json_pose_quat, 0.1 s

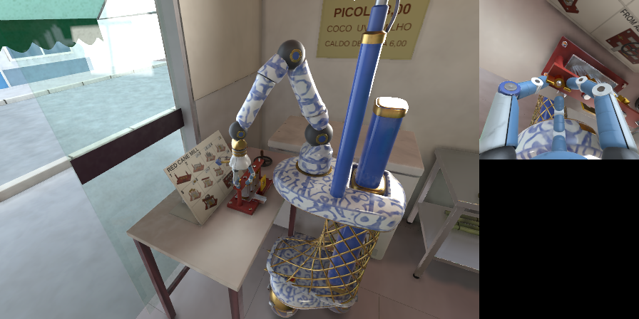R 332 205 153, 0 0 -100, 3 -100 0, 33, tips 0 -26 146, 18 12 146, -23 13 146. Base. Camera -56 913 772, 41 -75 -53, -89 -46 -4
{"arm": {"position": [0.332, 0.205, 0.153], "rotation": [0.001, -1.000, -0.015, 0.001], "gripper": 0.033, "thumb": [0.000, -0.026, 0.146], "index": [0.018, 0.012, 0.146], "middle": [-0.023, 0.013, 0.146]}, "base": [0.000, 0.000, 0.000]}

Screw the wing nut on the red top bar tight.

{"arm": {"position": [0.332, 0.204, 0.165], "rotation": [0.000, -0.993, -0.119, 0.001], "gripper": 0.042, "thumb": [0.000, -0.041, 0.148], "index": [-0.009, 0.019, 0.131]}, "base": [0.000, 0.000, 0.001]}
